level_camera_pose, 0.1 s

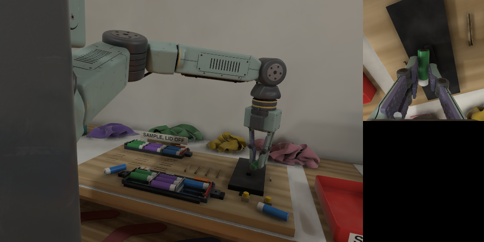R 230 235 667, 3 100 8, -78 -3 63, 17. Base. Camera 316, 1 20 98, 100 -5 0
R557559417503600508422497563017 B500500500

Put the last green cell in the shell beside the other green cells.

R542559413504599510439494579010
